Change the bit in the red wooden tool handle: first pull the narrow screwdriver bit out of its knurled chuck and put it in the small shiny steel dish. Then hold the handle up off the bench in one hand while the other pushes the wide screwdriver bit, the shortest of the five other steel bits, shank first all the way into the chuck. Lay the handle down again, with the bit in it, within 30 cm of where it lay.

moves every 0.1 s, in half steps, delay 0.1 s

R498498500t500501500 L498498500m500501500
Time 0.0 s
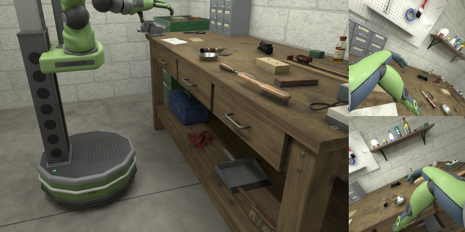C524 R482519562537548579592471474118t515472641i523610644m506610644e396427560 L493504756545542421411519459118t515527641i523390644m506390644e370440761

R506500506500502502500t500506502i500494500m500494500 L505502488504504498500t500495502i500506500m500506500
R519504517499502508500t500511502i500488500m500488500 L516508471512508499500t500489502i500512500m500512500
R534506531499504514500t500512504i500488500m500488500 L530516446522514498500t500489502i500512500m500512500
R545508540499506518500t500512501i500488500m500488500 L544522427532520498500t500491503i500512500m500512500
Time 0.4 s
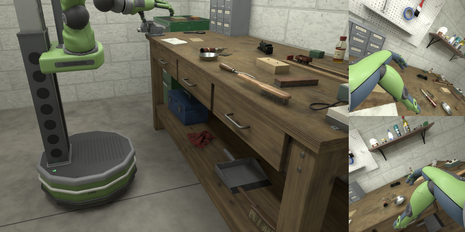C524 R484520564537549579593473473106t515480643i523602644m506602644e396427560 L494505753543544421410521462106t515520643i523398644m506398644e370440761

R553510546498508520500t500510500i500488500m500488500 L553528414538522497500t500491501i500512500m500512500
R560512553496510522500t500510499i500488500m500488500 L555530406542524497500t500491500i500512500m500512500
R566514557496510524500i500488500m500488500 L558532404542526495500t500495498i500512500m500512500
R568514559496512526500t500505501i500488500m500488500 L556532402542526495500t500497498i500512500m500512500
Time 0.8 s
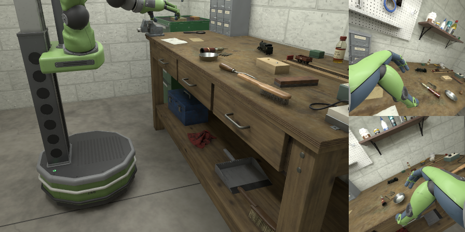C524 R494522571534555577594485470079t515493644i523587644m506588644e396427562 L503511739534560428406529480080t515509645i523413644m506413644e378442760

R568514559498512526500i500488500m500488500 L558532402542526495500t500498498i500512500m500512500
R568514559498510526500t500507499i500488500m500488500 L558532400542526497500t500492499i500512500m500512500
R570514560496510526500t500506500i500488500m500488500 L558532402542524497500t500490502i500512500m500512500
R570514560496510526500t500509501i500488500m500488500 L556534402540524497500t500489502i500505500m500505500
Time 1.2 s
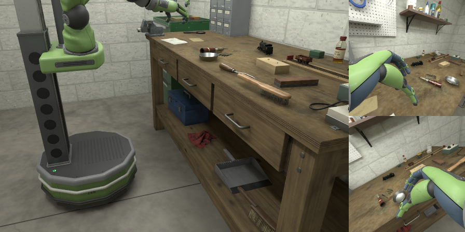C524 R505525581529560574593499464060t515497645i523572644m506573644e398427561 L512518724525576440406533502063t515506644i523428644m506428644e388444756

R569514562496510526500t500511501i500488500m500488500 L556534402540524495500t500488502i500505500m500505500
R567514561498510526500t500512501i500488500m500488500 L556532402540526495500t500489501i500503500m500503500
R564512555498510524500t500512501i500494500m500495500 L549530410538524497500t500489501
R553508544496508520500t500512501i500495500m500495500 L542524425532520496500t500489501
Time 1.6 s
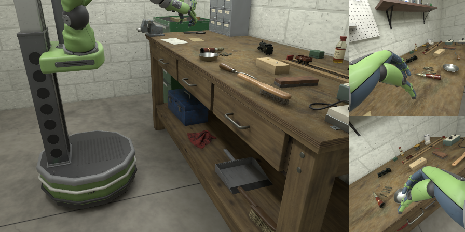C524 R517528591523566572590513459032t515511646i523557644m506558644e406429559 L522524708519588456408532524042t515492646i523435644m506434644e400446748

R543506535497508516500t500512500 L533520438526516498500t500495501i500505499m500503499
R538504533497506514500t500512500 L528516446522514498500t500499500i500501500m500501500
R538504533499506512500t500504500i499497499m500497499 L526518448522512498500t500499500i500501500
R538506533499506514500i500500499m500499500 L526518448522512498500t500490500i499504498m500502499
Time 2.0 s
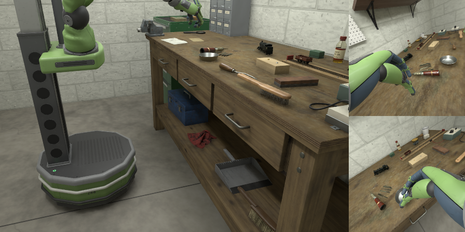C524 R525530598519569570587521455015t515525647i523554644m506555644e413432558 L528528698516594469412528538033t515486647i523438644m506437643e409448737

R536506533499506514500t500501500 L528518446522514498500t500497500i500498500m500499500
R537508535499508516500t500509500i500497499m500498499 L530520444524516498500t500497500i500501500m500501500
R549510544499508518500t500501500i500501501m500501500e560510551 L537526431530518496500t500503500i501496502m500498501e549522412
R560514551496510522500t500505500i499497499m500499499e573514564 L545532415536522497500i500498501e555532390
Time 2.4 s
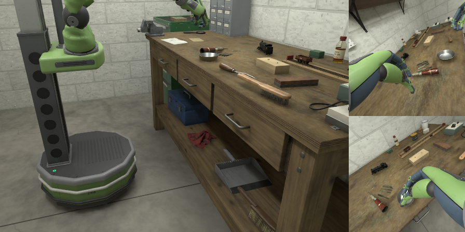C524 R532532603516571569583528452009t515529647i523552643m506553643e421433563 L533532689515597480416523548028t515481647i523438643m506437643e416450727

R568516557496510526500t500498500i500503501m500502501 L552534402540524495500i500498500e558542376
R570516560496512526500 L554536400542526495500e558556374
R569514562496512526500 L554538402542526495500e556568376
R567514561496510526500 L552542402542526495500e554582378
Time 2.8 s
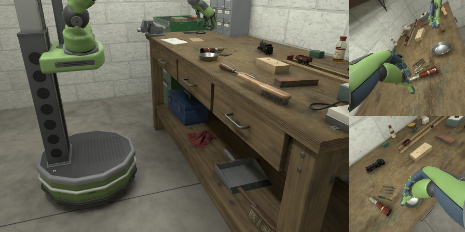C524 R543535612509573567575539447011t515528647i523554644m506554644e434436574 L542539674516599501424512564031t515482647i523436644m506436644e425456708

R562512557496510524500 L553552406540524495500e557600384
R556512551498508522500 L555566414539524495500
R549510544499508518500 L549576438532520496500
R543508539499506516500 L539580465522514498500
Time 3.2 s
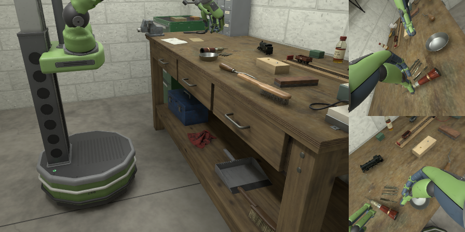C524 R553537621502575566566548443012t515528647i523555644m506554644e446442587 L552548660519596521434497575031t515482647i523436644m506436644e434471689

R535508535499506512500 L527572492512508499500
R528504528499504510500 L515560507
R517502517500504506500 L507536509
L502516506500500498500
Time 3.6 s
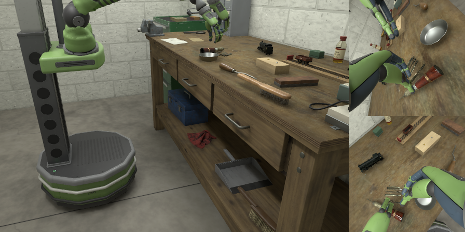C524 R560539627498576565561553441012t515528647i523555644m506554644e454448594 L557560658521594528438491578031t515482647i523436644m506436644e440487683

hold
hold
L496496502
hold
hold
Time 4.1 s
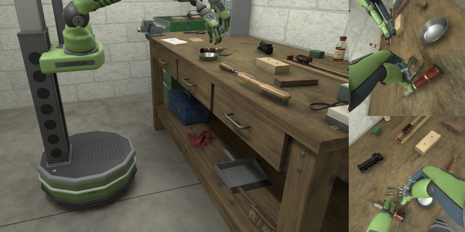C524 R560539627498576565560553440012t515528647i523555644m506554644e455449595 L557561658522594528438491578031t515482647i523436644m506436644e440488683

hold
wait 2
R496496502 L494496504
hold
hold
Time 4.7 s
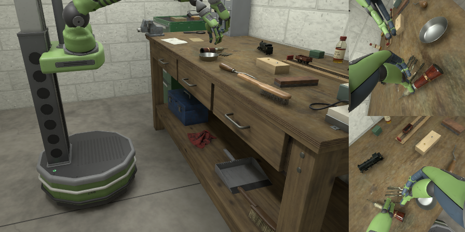C524 R560539627498576565560553440012t515528647i523555644m506554644e455449595 L557561658522594528438491578031t515482647i523436644m506436644e440488683

R496496502
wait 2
L499516508498498502500
L505534514496498504500
L508552521496496506500
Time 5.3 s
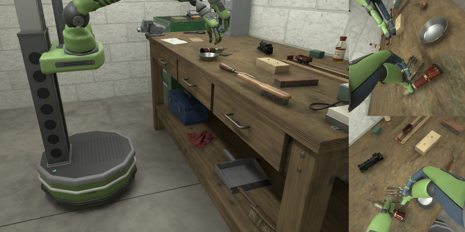C524 R560539627498576565560553440012t515528647i523555644m506554644e455449595 L557562658521594528438491578031t515482647i523436644m506436644e440487684

L510554521
L507546517
L503534512
L500518506
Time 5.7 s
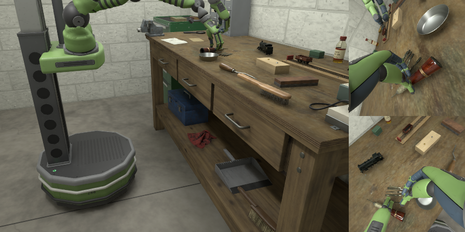C524 R560539627498576565560553440012t515528647i523555644m506554644e455449595 L559571661518595526437491577031t515482647i523436644m506436644e443495686

hold
L498500502
Lt500498500i500502500m500503500
Lt500496500i500505500m500505500
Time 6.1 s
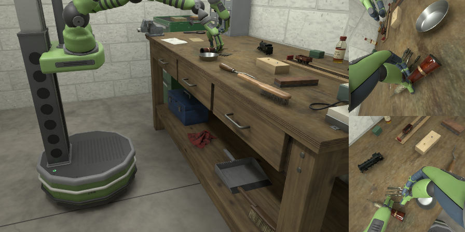C524 R560539627498576565560553440012t515528647i523555644m506554644e455449595 L559573662519595526437491577031t515482647i523436644m506436644e444497686

L496498502m500505500
Lt500501500i500499500m500501500
Lt500497500i500501499m500501499
Lt500494501i499503499
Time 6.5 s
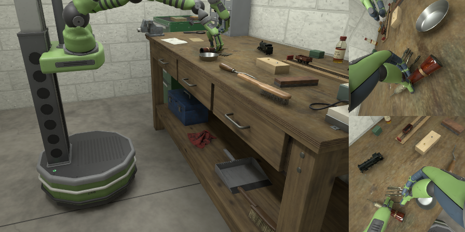C524 R560539627498576565560553440012t515528647i523555644m506554644e455449595 L559573662519595526437491577028t515481647i523438644m506439644e444497686

Lm500502499
Lt501495500
Lm500503499
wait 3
L493498508496492504500
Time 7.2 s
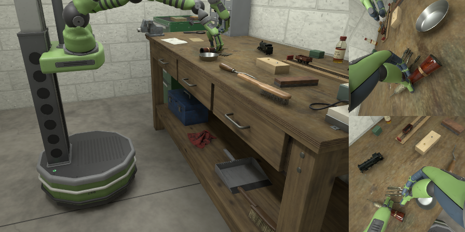C524 R560539627498576565560553440012t515528647i523555644m506554644e455449595 L559573662519595526437491577026t515480647i523438644m506439644e444497686

L489500513494484506500
L484500519489476509500
L484500521489472511500
L484502521485472513500
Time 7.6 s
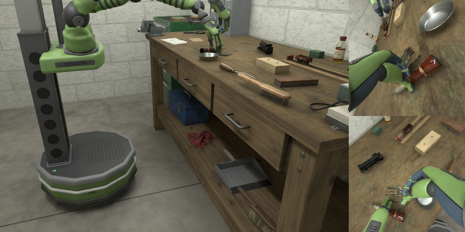C524 R560539627498576565560553440012t515528647i523555644m506554644e455449595 L558573663513596524430492571026t515480647i523438644m506439644e443496687

L486502519485476515500
L489504517485480515500
L489504515487484513500
L491508509
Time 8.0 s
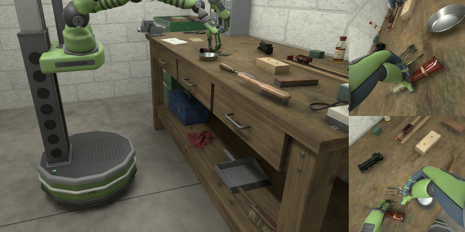C524 R560539627498576565560553440012t515528647i523555644m506554644e455449595 L556574666502599517422491562026t515480647i523438644m506439644e444497688

L493510508
hold
hold
L496510504500500500500t500492500i500505498
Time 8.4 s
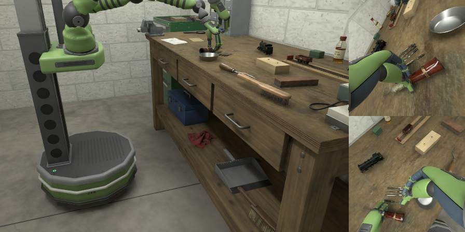C524 R560539627498576565560553440012t515528647i523555644m506554644e455449595 L555574666500599514420491559026t515480647i523439644m506439644e444498690

Lt500484500i499509497m500506498
Lt501474500i499514495m500508497
L494508504t501474499i498514495m500509497
Li498515495
Lm499509496
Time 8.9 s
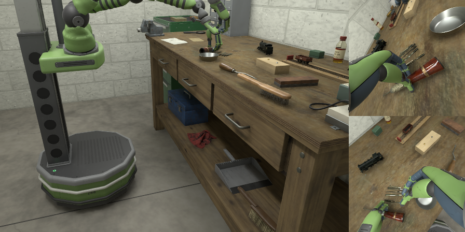C524 R560539627498576565560553440012t515528647i523555644m506554644e455449595 L555574666500599513420492559023t515477647i523439643m506439644e444497690

Lt502476499
L496506504
L494498502
L494486502
L490464501500502500500
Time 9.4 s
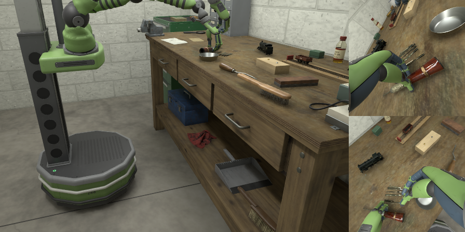C524 R560539627498576565560553440012t515528647i523555644m506554644e455449595 L555574666500599513420492559023t514477647i523439643m506438644e444497690

L486444501500504496500
L472434500501510488500
L458444501502516480500
L446456502502520474500
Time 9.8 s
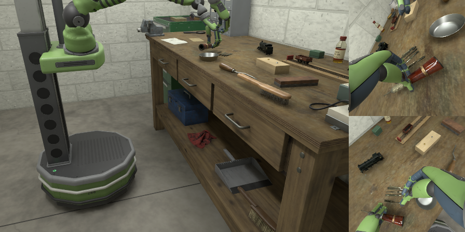C524 R560539627498576565560553440012t515528647i523555644m506554644e455449595 L553567666502599514421493561023t514476647i523438644m506438644e442489690

L440468503502522474500e450390544
L440474503502522474500e455410557
R496496506 L440476501502522474500e460428571
R486490523 L442476503502522474500e465442588
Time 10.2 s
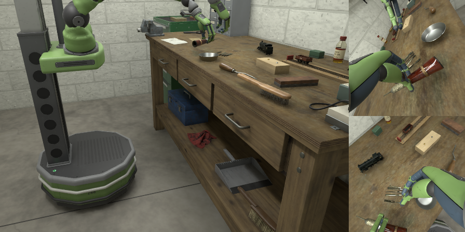C524 R560539627498576565560553440012t515528647i523555644m506554644e455449595 L545561667518597514429503570023t514476647i523438644m506438644e434469697

R476482546 L442476501502524474500e468456598
R462472575 L442476503500524474500e472470606
R452464597 L442476503500522474500
R447458610 L442476503500522474500
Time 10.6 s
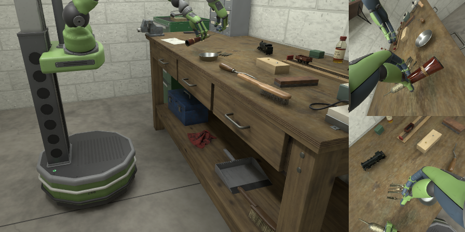C524 R557537633498576565560553440012t515528647i523555644m506554644e453447597 L537558667535593511440513579023t514476647i523438644m506438644e428460713

R445458616 L442476503502522474500
R447468618 L444478504502522474500
R449480616 L448478504502522474500
R457498609 L454482502500518478500
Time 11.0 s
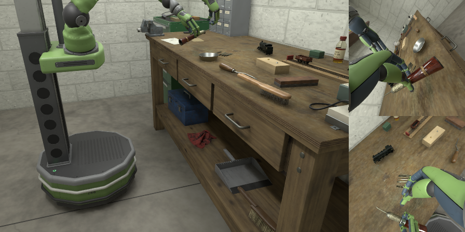C524 R549531652498576565560553440012t515528647i523555644m506554644e446442605 L528554667550587507453520586023t514476647i523438644m506438644e423459731

R467514594 L464484503499514482500t503478498m500510496
R478528571 L476490502
R488532549 L488494499500506494500
R494524528
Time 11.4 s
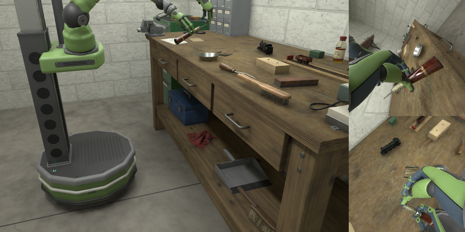C524 R543532669498576565560553440012t515528647i523555644m506554644e443442614 L522551667560580502463525590023t515477647i523438644m506438644e420463745

R497512512
hold
hold
hold
hold
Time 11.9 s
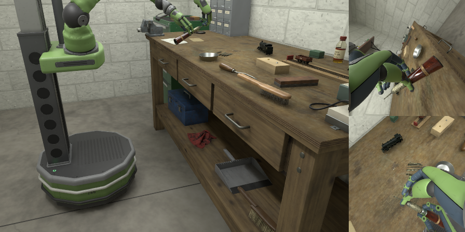C524 R543535672498576565560553440012t515528647i523555644m506554644e444443617 L522551667560580501465525590023t515477647i523438644m506438644e420463746

L498498500
hold
R498498500
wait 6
R497512510
R498526522500500502500
R498534528
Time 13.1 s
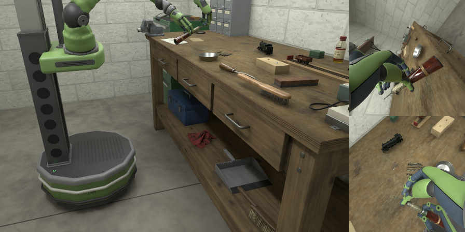C524 R543536673498576565560553440012t515528647i523555644m506554644e444443617 L522551667560580501465525590023t515477647i523438644m506438644e420463746

R498528526
R497516516
L498496498
hold
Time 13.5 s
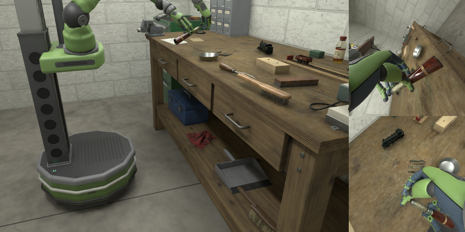C524 R543541677497576565559554440012t515528647i523555644m506554644e446446620 L522551667560580501465525590023t515477647i523438644m506438644e420463746

R498498500t500501500i500497500m500497500
Rt500504499i500495500m500494500 L498498500
Ri500495500
Ri500495500m500494500 Lt501477499i498517493
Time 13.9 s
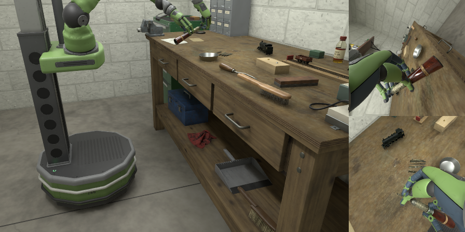C524 R543541677497576565559554440006t515530646i523551644m506551644e446446621 L522551667560580501465525590023t515477647i523438644m506438644e420463745

Rt500501500i500495500m500499499
Ri500497500m500498499
Rt500505500i500498499
Rt500507500i499499498m500497499
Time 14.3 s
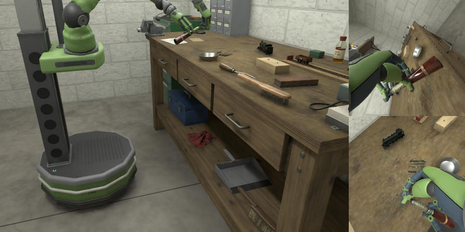C524 R543541677497576565559554440003t515530646i523548645m506549644e446446621 L522551667560580501465525590023t515476647i523438644m506438644e420463745

hold
hold
Ri500497499
hold
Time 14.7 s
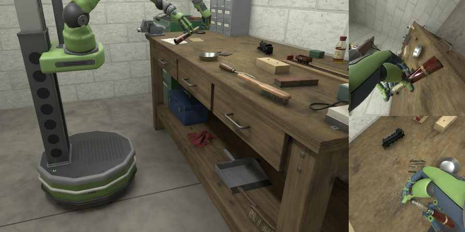C524 R543541677497576565559554440002t515532646i523549644m506549644e446446621 L522551667560580501465525590023t515476647i523438644m506438644e420463745

R498498498
hold
hold
R502496500
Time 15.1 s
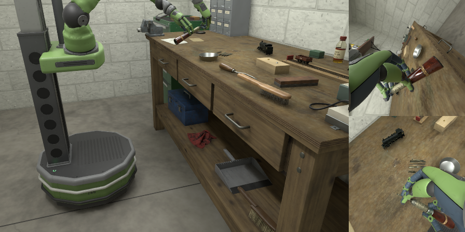C524 R543541677497576565559554440002t515532646i524549644m506549644e446446621 L522551667560580501465525590023t515476647i523438644m506438644e420463745

R508494505
R515490509
R523486514
R531482516
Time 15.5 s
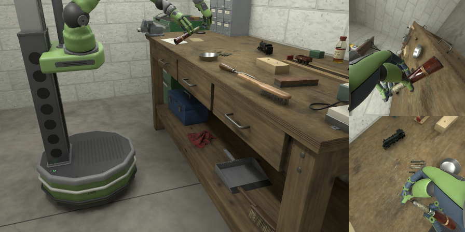C524 R545540678497576565559554440002t515532646i524549644m506549644e447447621 L522551667560580501465525590023t515476647i523438644m506438644e420463745

R533482519
R525486514
R513490507
hold
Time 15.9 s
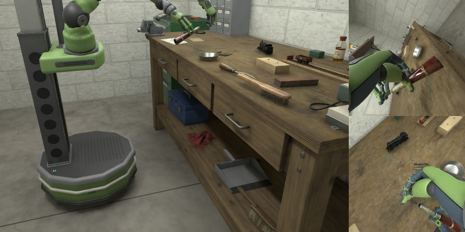C524 R550538680497576565559554440002t515532646i524549644m506549644e450451623 L522551667560580501465525590023t515476647i523438644m506438644e420463745

hold
hold
R508494497496500496500t502505500i499497499
R517490487490498493500
R515494463481494486500
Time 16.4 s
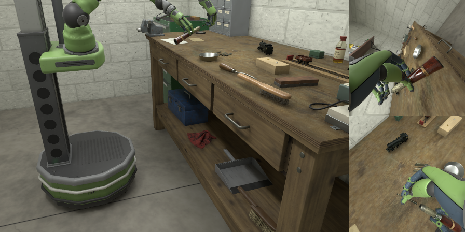C524 R551537680498576564560553439002t516532646i523549644m506549644e451451624 L522551667560580501465525590023t515476647i523438644m506438644e420463745

R503502434471492480500
R489510411466490475500
R481512402464490473500
R480516400462490473500
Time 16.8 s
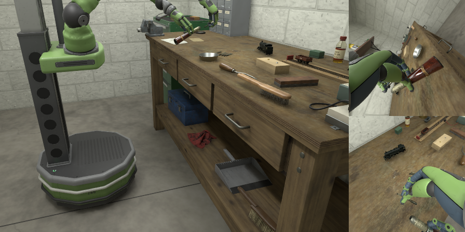C524 R552539669504586552568536435002t516532646i523549644m506549644e447449625 L522551667560580501465525590023t515476647i523438644m506438644e420463745

R480518400462490473500
R480520400462490473500
R478520400462490473500
R478520400462490473500
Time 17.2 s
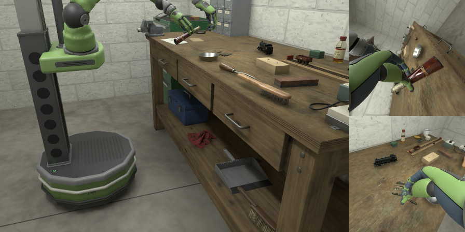C524 R550542651516593533575510435001t516532646i523549644m506549644e438444629 L522551667560580501465525590023t515476647i523438644m506438644e420463745

R478518400462490473500t500505500
R480520400462490475500
R480520400462490475500
R480526400462492473500
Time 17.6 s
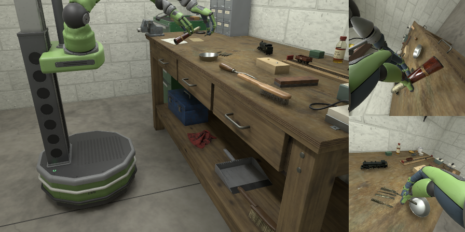C524 R547546633528595513579485440001t516532647i523549644m506549644e430446643 L522551667560580501465525590023t515476647i523438644m506438644e420463745

R477534404464492473500
R480546416470492478500
R485556435475494482500
R491560459485496489500
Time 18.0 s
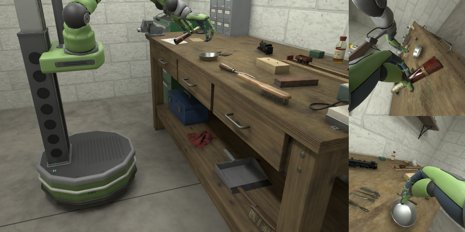C524 R545552617541591497578463449001t516532647i523549644m506549644e426464665 L522551667560580501465525590023t515476647i523438644m506438644e420463745

R495558482e514598547
R496538494e512556521
R498520498e507528509
Re504508502
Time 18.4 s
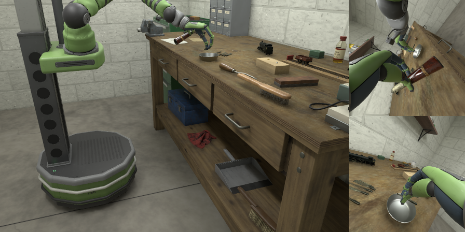C524 R544561613545589493577458452001t516532647i523549644m506549644e428481675 L522551667560580501465525590023t515476647i523438644m506438644e420464745

hold
hold
R500514500
R502530500
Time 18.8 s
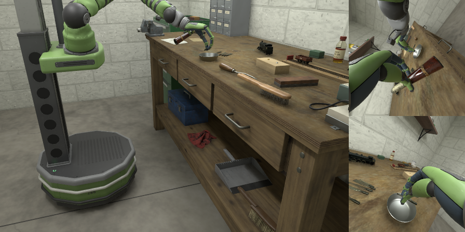C524 R544561613545589493577458452001t516532647i523549644m506549644e428482676 L522551667560580501465525590023t515476647i523438644m506438644e420463745

R502544500
R502546500
R500540498
R500530500t499504500i499498499m500499500
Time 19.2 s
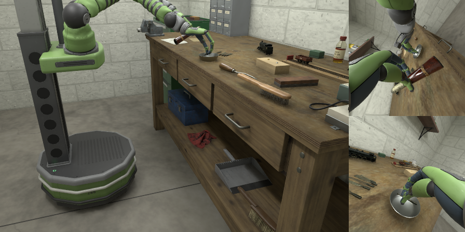C524 R545568613545589493577458452001t516532647i523549644m506549644e430488677 L522551667560580501465525590023t515476647i523438644m506438644e420463745

R498518500t500501500i500499500
Rt500499500i500501500m500501500
Rt501498500
Rt500498500i500502499m500502499
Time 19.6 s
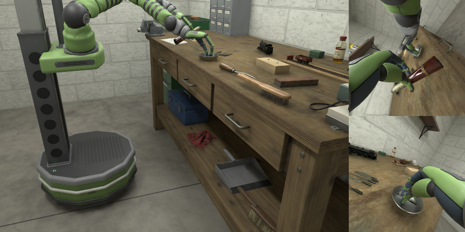C524 R545572613545589493577458452003t516531647i523550644m506550645e431492678 L522551667560580501465525590023t515476647i523438644m506438644e420463745

R498498498t500497501i500503500m500503500
Rt500497500i500503500m500503500
Rt500497500
Rt500497500
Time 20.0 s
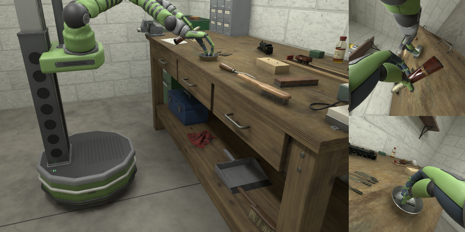C524 R545572613545589493577458452009t516529647i523553644m506553645e431492678 L522551667560580501465525590023t515476647i523438644m506438644e420463745

Lt503477499m500511495
Rt500497500
hold
hold
R498474500
